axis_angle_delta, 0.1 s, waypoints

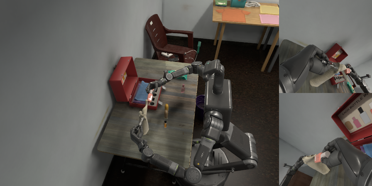R 512 -110 964, 0 100 -9, 100 0 0, 17, tips 15 31 125, 21 62 125, 4 64 124, -12 58 122, -28 60 109. L 529 245 958, -1 -100 -4, -100 1 0, 15, tips 15 -31 124, 21 -58 126, 4 -63 125, -13 -54 121, -28 -55 109. Base. Camera 248 1167 2257, 19 -68 -71, -97 -23 -4

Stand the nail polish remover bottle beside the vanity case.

right position: 0.1 0.1 0.0; rotation: 0.70 -0.14 -0.70 0.1; gripper: 0.2; thumb: 0.2 2.4 -0.9; index: -0.1 -1.2 -0.4; middle: 0.1 -1.1 -0.4; ring: 0.0 0.0 0.0; little: 0.0 0.0 0.0
left position: 0.0 0.2 0.0; rotation: 0.84 0.29 0.45 0.7; gripper: 0.0; thumb: 0.1 -2.5 -0.9; index: -0.1 1.2 -0.4; middle: 0.1 1.4 -0.6; ring: 0.0 -0.1 0.0; little: 0.0 0.0 0.0
base: 0.0 -0.1 0.0
